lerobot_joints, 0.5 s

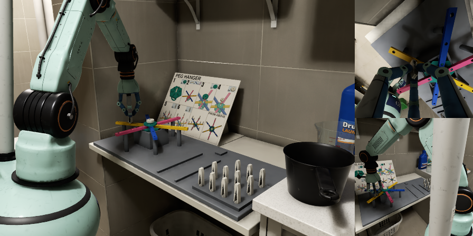R joints -34 22 101 -6 50 101, 397 271 144, 0 0 -100, 45 -89 0, 10, tips 0 -12 145, 12 7 145, -11 7 146. Torso joints 257. Base. Camera -288 -783 479, 65 71 -28, 73 -68 -2
{"j1.pos": -33.8, "j2.pos": 22.1, "j3.pos": 100.7, "j4.pos": -6.4, "j5.pos": 50.1, "j6.pos": 100.8, "grip.pos": 7, "thumb_x.pos": 0.0, "thumb_y.pos": -12.4, "thumb_z.pos": 144.9, "index_x.pos": 12.4, "index_y.pos": 6.9, "index_z.pos": 145.5, "middle_x.pos": -11.1, "middle_y.pos": 6.6, "middle_z.pos": 145.9, "t1.pos": 257.3, "forward.pos": 0.0, "left.pos": 0.0, "turn_left.pos": 0.0}

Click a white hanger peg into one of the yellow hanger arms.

{"j1.pos": -33.8, "j2.pos": 20.7, "j3.pos": 99.5, "j4.pos": -6.2, "j5.pos": 52.7, "j6.pos": 101.0, "grip.pos": 29, "thumb_x.pos": 0.0, "thumb_y.pos": -28.3, "thumb_z.pos": 146.0, "index_x.pos": 24.5, "index_y.pos": 13.7, "index_z.pos": 146.5, "middle_x.pos": -24.4, "middle_y.pos": 14.4, "middle_z.pos": 145.9, "t1.pos": 257.3, "forward.pos": 0.0, "left.pos": 0.0, "turn_left.pos": 0.0}
